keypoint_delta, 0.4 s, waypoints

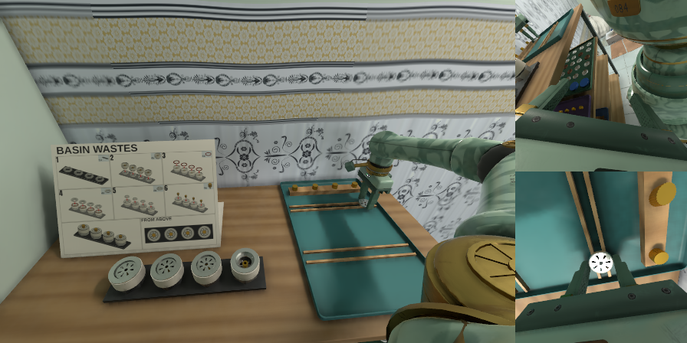R 372 479 553, 0 100 0, -8 0 100, 42. L -142 523 9, 84 45 30, -6 63 -77, 110. Base. Head -43 33. Camera 504, 0 54 84, 100 0 0

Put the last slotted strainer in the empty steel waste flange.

R482468488500500505500500496 L500500500 B500500500
